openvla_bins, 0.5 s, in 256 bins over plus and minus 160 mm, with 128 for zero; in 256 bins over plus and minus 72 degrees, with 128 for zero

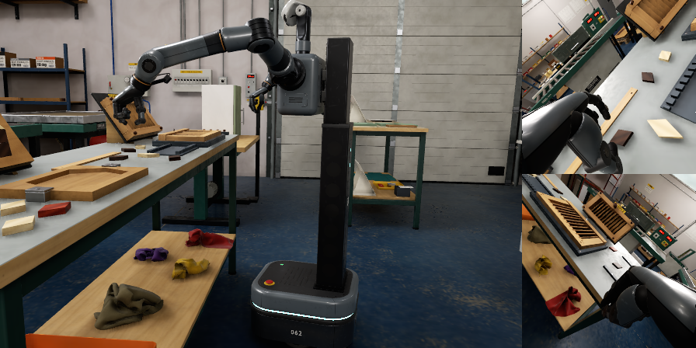R -25 -357 2460, -3 99 16, -97 1 -24, 0, tips 17 41 123, 24 52 125, 6 50 124, -13 41 61. L -431 -160 1437, -1 99 15, 92 7 -39, 25, tips 17 -17 107, 27 -75 109, 6 -44 75, -13 -40 66. Base. Camera 1051, 2 -99 -17

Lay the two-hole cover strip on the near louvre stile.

128 128 128 128 128 128 0 128 128 128 128 128 128 128 128 128 128 128 128 69 131 102 130 94 123 67 128 128 128 128 128 128 128 128 128 128 128 128 128 128 128
